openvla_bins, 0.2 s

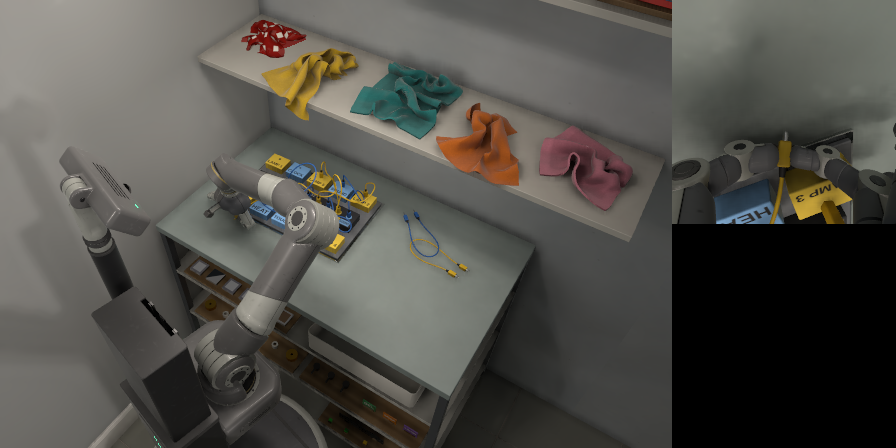R -311 -27 1869, -1 43 90, -64 -70 32, 6, tips 0 -16 156, 30 115 164, 0 14 159, -30 117 163. Base. Camera 1381, 0 -67 -74

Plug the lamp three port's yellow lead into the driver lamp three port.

128 128 128 128 128 128 0 128 128 128 128 125 130 128 128 128 128 125 131 128 128 128
